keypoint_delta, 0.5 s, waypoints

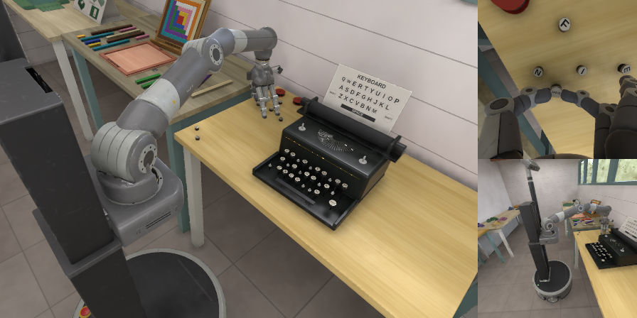R 128 761 1223, 2 100 -5, 38 -5 -92, 15, tips 0 -22 158, 30 115 164, 0 16 160, -30 114 165. Base. Camera 784, 3 67 74, 100 -5 0

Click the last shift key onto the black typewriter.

R504468420492499482500502527t500503499i500496503m500496498r500497502 B500500500
